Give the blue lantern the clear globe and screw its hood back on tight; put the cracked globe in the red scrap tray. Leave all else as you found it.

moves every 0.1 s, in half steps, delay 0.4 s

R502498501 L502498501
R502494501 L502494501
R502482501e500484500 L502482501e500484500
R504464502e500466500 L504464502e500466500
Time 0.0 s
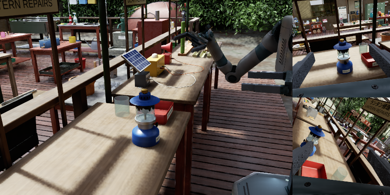C521 R551568643433507426431458559128e648630698 L586574482412507547547495588128e698635464

R504446502e497450501 L504446502e499450497
R504436500e495442502 L504436500e497442492
R503436499e495442502 L503436499e497442492
R502440501e497444501 L502440501e496442494
R502444501e499446502 L502444501e499446497
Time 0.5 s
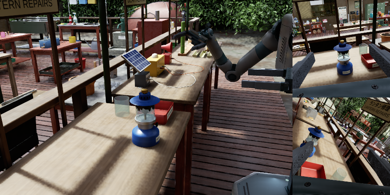C521 R550565643433507426431458559128e647628698 L586571482412507547547495588128e697633463

R504446502e500448500 L502446501e498448499
R504448502e501450498 L504448502e499450502
R504450502e503452497 L504450502e500452504
R502460501e509456495 L504460502e503456512
R502474501e506470496 L502474501e503470512
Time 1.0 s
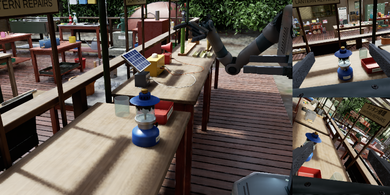C521 R550552643433507426431458559128e647616698 L586558482412507547547495588128e697620462

hold
hold
hold
hold
B501507507
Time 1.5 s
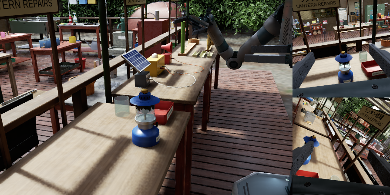C521 R551544643433507426431458559128e648606698 L586550482412507547547495588128e698611463

B502521520
B503536534
B504548544
B504555551
B504556553
B504551549
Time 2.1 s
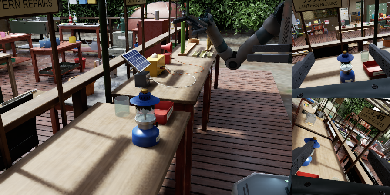C521 R548544638435506424429459557128e643606693 L588549478411507545545496589128e699610460

B503542540
B502529528
B501513514
hold
L501494511
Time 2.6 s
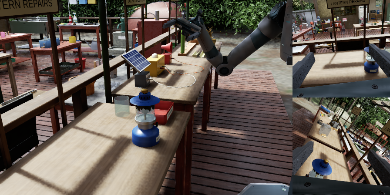C521 R533544579450508414420458543128e617606654 L601550429404507528528495596128e714610435

hold
hold
hold
hold
hold
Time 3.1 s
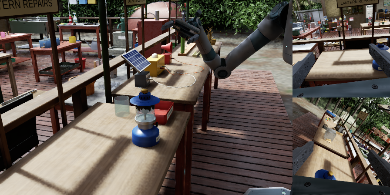C521 R531544565454507411418459539128e611606643 L607549419403507523523496597128e719610429

hold
hold
E487503
E461508
E427515
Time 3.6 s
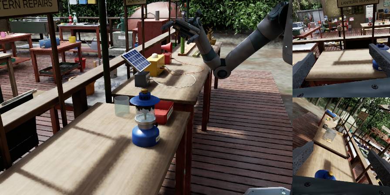C521 R531544564454507411418458539128e611606642 L607550417403507523523495597128e719610429

E396522
E374527
E365529
E372527
E393523
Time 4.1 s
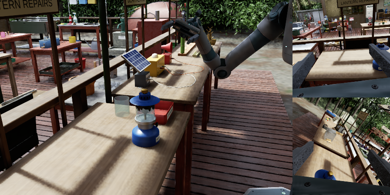C521 R531544564454507411418458539128e611606642 L607550418403507523523495597128e719610429

E426516
hold
hold
hold
hold
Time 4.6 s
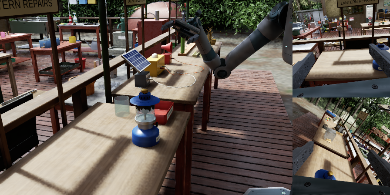C521 R531544564454507411418458539128e611606642 L607550418403507523523495597128e719610429

hold
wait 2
R496520495499504496500 L485504514494508500500
R491544488500508492500 L465512530487518497500
R480580479498512486500 L433524551478530494500
R471608470499516482500 L411532568470542489500
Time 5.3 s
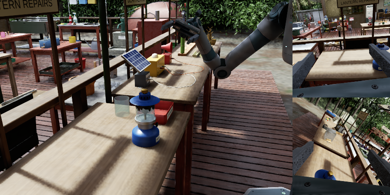C521 R531544564454507411418458539128e611606642 L607550418403507523523495597128e719610429

R466630466498520476500e551556445 L396536584462550490500
R463636462498522476500e553556436 L394538591458552491500
R463638464498522476500e552554432 L396538597452554492500
R465638464498522476500 L400536598449556495500
R468634467500522475500 L406534596446556498500
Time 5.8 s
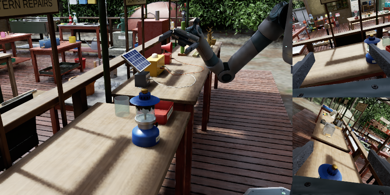C521 R527558560448511415418466546128e615611639 L595554427409515540541507591128e712608420

R469628469500522475500 L413532592447554502500
R474610474499518480500 L428526580453546502500
R480590479500514484500 L443520565461538502500
R485570483499512488500 L454516554468532503500
R486564487499512488500e515512457 L461512546472528503500e417420469
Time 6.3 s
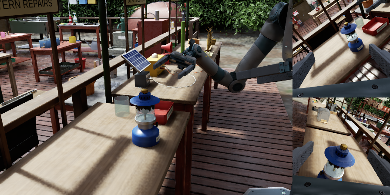C521 R519587552438520424421482559128e626622625 L572562447432537563573532560128e687592396

R486560487499510488500e513512457 L462512543472528505500e413444486
R486560485499510490500 L460514544472528505500e395486512
R486562485499510490500 L457514547472530505500e380514532
R486564485499510490500 L455514547472532505500e377522544
R486562487499510488500 L453514550471532506500e376512548
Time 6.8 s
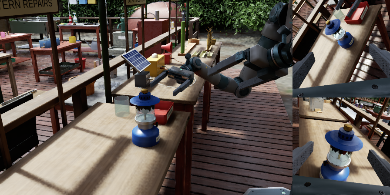C521 R514606548433526430426491567128e632626615 L560567459449554567585545528128e665571384

R488554487499510490500 L447518558465538507500e362506558
R491548488499508490500 L438520569459546509500
R492536492500506494500 L426524578455554510500
R495520497501504496500 L416528587451560511500
L411530592451564511500
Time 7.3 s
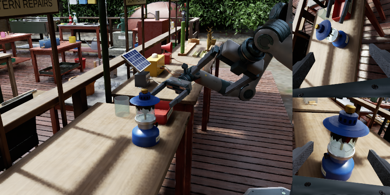C521 R510619544431531435431497572128e635628607 L550571469462566565586551498128e642571389

L410530595451564509500
L408530595451564509500e358434632
L408528595453564509500e371408628
L407528594455564508500e384404637
L405526594456562508500
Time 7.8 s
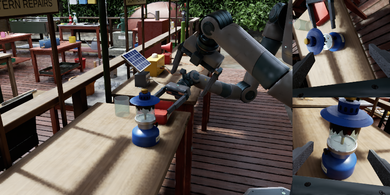C521 R509625542430534437433500575128e635629603 L533578486483584552570548447128e607568408

L412524594460560507500
L418522595465556507500
R502498501 L426518595469554506500
L432518595472550505500
L441514587476544504500
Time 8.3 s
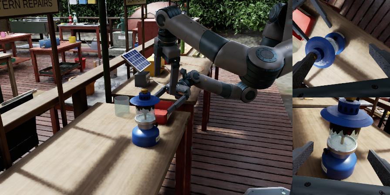C521 R509625542430534438433500575128e635629603 L513584505498597526533525409128e580550437

L453512571481536505500
L469508548486524504500
L486504525
L496504507499504502500
hold
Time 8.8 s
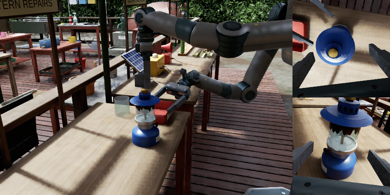C521 R509625543430534437433500575128e636629603 L497588525502600504495504400128e568536474

hold
hold
L504498501
hold
L506496498
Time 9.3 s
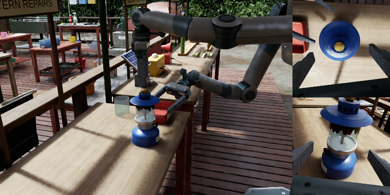C521 R509625543430534437433500574128e636629603 L494589529500600500487500401128e568531488

R504496499 L510496497
hold
R504496499 L508496498
hold
hold
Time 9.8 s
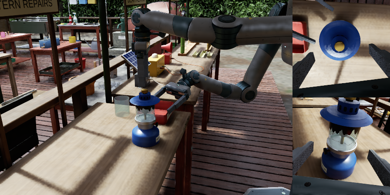C521 R509625543430534437433500574128e635629603 L494589530500600500487500401128e568532488

R489504489 L505518505500504500460
R473512476500500500495 L506538507500506500460
R454522459 L506556507500506500460
R440528448500500500497 L505558503500504500460
R435530443 L504550501501502502463
R437528444500500500495 L504536499
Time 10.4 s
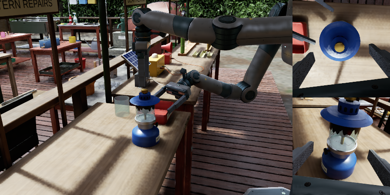C521 R509625542430534437433500575128e635629602 L494589530500600500487500401120e568532486

R448522454 L506520498
R461518463500500500495 L504508501500500500500
R469514471 L504500501
R475510476
R484506486
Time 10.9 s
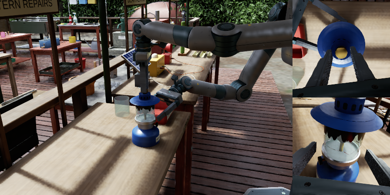C521 R496631532430534437433500574115e625624596 L495600531500600500484500401042e568538486

hold
hold
R502496499501502502460 L506498498500500500460
R502496499500500500460 L506498498500500500460
R502498499500500500460 L504498499500500500460
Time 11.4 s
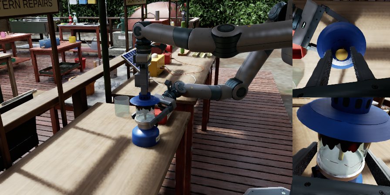C521 R489635526430534437433500574110e618620592 L495602531500600500484500401042e568539487

R502498499500500500490
R502498499500500500490
R502498499500500500490
hold
hold
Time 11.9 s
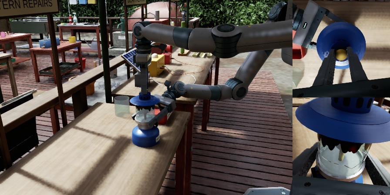C521 R489635526430534437433500574097e618620591 L495602531500600500484500401027e568539487

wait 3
L504498499500454500500
L504496501500408500500
L504496501500372500500
L504496501501360502500e502512514
L504496499501358502500
L504496499501358502500
L504496499501358502500
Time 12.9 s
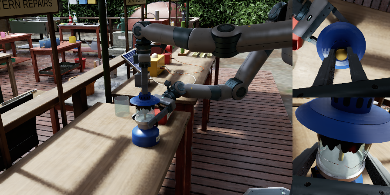C521 R489635526430534437433500574097e618620591 L495602531500600500515500401027e568539487

L504496501501358502500
L504496501501358502500
L504496501501358502500
L504496501502356501500
L504496501501356502500e504510514
